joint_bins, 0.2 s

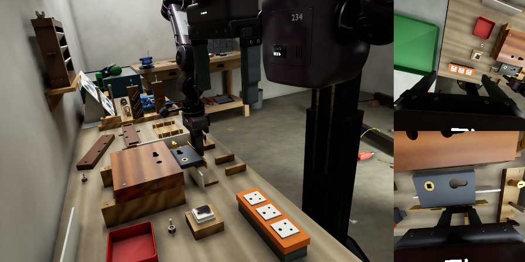R joints 113 18 -129 106 -55 12 3, 441 -80 82, 0 0 -100, -15 -99 0, 35. L joints 141 24 -140 75 -81 49 124, 555 266 355, 0 0 -100, 0 -100 0, 110. Torso joints 741. Base. Camera 774 592 445, -42 -83 -37, -87 48 -11

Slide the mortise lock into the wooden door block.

128 128 128 127 128 129 127 0 128 128 128 128 128 128 128 255 128 128 128 128
